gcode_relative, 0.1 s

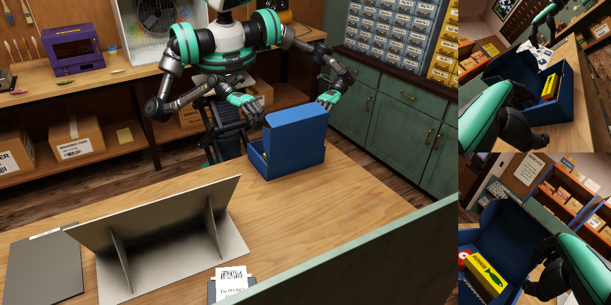R 531 -94 976, 50 17 -85, 80 29 53, 38, tips 15 20 125, 21 74 125, 4 74 125, -13 74 121, -27 76 110. L 525 182 904, 18 -43 -89, -35 81 -47, 57, tips 15 -11 125, 21 -83 126, 4 -83 126, -13 -83 122, -28 -85 109. Base. Camera 1452 -563 1584, -76 29 -58, 40 92 -6

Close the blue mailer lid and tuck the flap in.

T1 G91 G1 X-0.9 Y2.8 Z1.4 A0.1 B-0.7 C-0.2 S42.5
T1 M100 (thumb) -0.1 3.9 0.0
T1 M100 (index) 0.0 -3.1 0.0
T1 M100 (middle) 0.0 -3.1 0.0
T1 M100 (ring) 0.0 -3.2 0.0
T1 M100 (little) 0.0 -3.2 0.0
T2 G91 G1 X0.0 Y0.0 Z0.0 A0.0 B0.0 C0.0 S57.1
